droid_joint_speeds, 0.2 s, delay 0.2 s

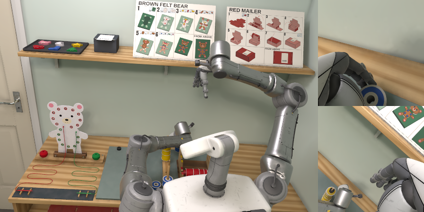R joints 123 59 -62 108 100 -102 78, 533 -92 582, 0 0 -100, 100 0 0, 104, tips 9 -10 133, 25 112 135, 6 113 135, -11 113 131. L joints 83 13 -84 63 53 -67 123, 799 -114 76, 10 -41 -91, -80 -57 17, 49, tips 13 -18 134, 25 -81 135, 7 -84 135, -11 -44 67. Torso joints 652. Base. Camera -527 322 1058, 87 -19 -46, -18 -98 7

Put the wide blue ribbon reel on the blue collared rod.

[-0.01, 0.00, 0.00, 0.01, 0.00, 0.00, 0.00, 0.00, 0.000, 0.000, 0.000, 0.000, 0.000, 0.000, 0.000, 0.000, 0.000, 0.000, 0.000, 0.000, 0.17, 0.28, 0.18, 0.31, 0.24, 0.04, -0.58, 0.67, 0.000, 0.000, 0.000, 0.000, 0.000, 0.000, -0.004, -0.004, 0.005, 0.000, -0.005, -0.014, 0.003, 0.000, 0.000, 0.00]
